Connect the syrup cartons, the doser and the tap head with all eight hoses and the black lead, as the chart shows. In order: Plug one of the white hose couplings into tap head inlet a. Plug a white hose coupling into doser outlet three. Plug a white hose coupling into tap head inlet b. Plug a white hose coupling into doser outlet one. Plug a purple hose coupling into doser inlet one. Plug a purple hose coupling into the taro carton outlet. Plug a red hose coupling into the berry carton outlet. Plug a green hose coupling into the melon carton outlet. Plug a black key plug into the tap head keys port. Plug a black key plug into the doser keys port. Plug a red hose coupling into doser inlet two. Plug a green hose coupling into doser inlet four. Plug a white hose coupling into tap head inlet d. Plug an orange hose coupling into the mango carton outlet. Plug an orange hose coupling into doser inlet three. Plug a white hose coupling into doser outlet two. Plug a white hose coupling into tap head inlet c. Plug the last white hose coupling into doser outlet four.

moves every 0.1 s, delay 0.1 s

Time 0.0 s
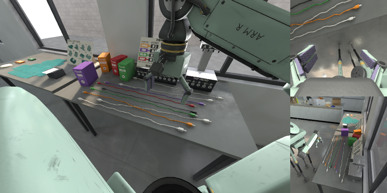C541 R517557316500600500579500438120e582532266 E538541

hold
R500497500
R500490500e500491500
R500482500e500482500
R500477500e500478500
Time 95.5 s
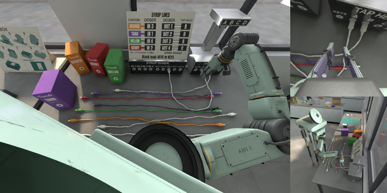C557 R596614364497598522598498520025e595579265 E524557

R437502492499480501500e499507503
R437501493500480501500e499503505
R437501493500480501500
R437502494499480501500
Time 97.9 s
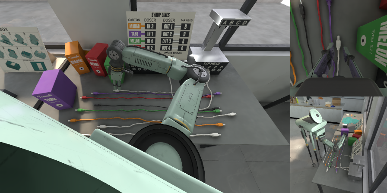C557 R455623350479598501504500600025e553581325 E524557

R500500500
hold
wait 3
R494500500
R487500500
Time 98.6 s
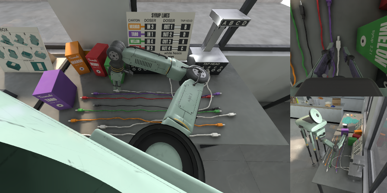C557 R454623351479598501504500600025e552582326 E524557

R480499500
R475499501
R472499501
R472499501
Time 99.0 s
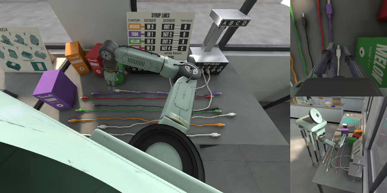C557 R444623351479598501504500600025e543581331 E524557

R472500501e476494510
R474502501
R481507501
R487511500
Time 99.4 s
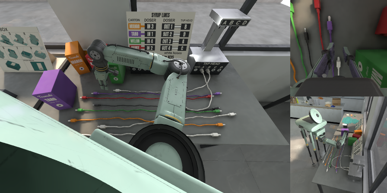C557 R434623351479598501504500600025e535579334 E524557

R494513500
R498513500
R500512500
R501510500
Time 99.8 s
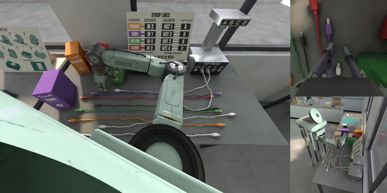C557 R431629351479598501504500600025e532582335 E524557

R503508500
R506508500
R513505499
R521502499e520500493
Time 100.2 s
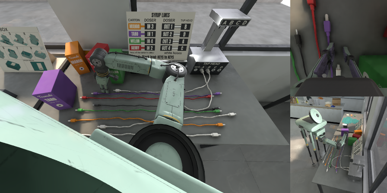C557 R433633351479598501504500600025e534584334 E524557

R526500499e524499491
R528500499e527500489
R528500499
R527500499
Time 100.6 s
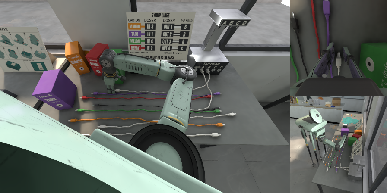C557 R445633351478598501504500600025e544585330 E524557

R523500499
R519500500
R512500500
R507500500
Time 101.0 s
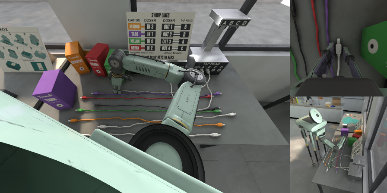C557 R454633350478598501504500600025e552586325 E524557

R503500500
hold
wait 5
R500500500500500500484
hold
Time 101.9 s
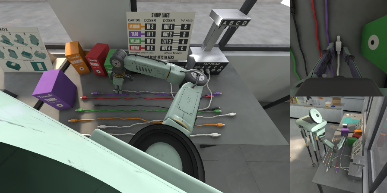C557 R455633350479598501504500600025e554586324 E524557

hold
hold
hold
hold
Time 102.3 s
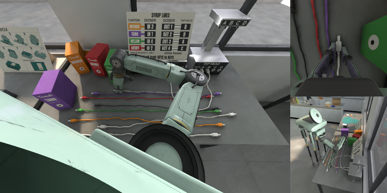C557 R455633350479598501504500600015e554586324 E524557

hold
hold
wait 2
R500494500
R502486500
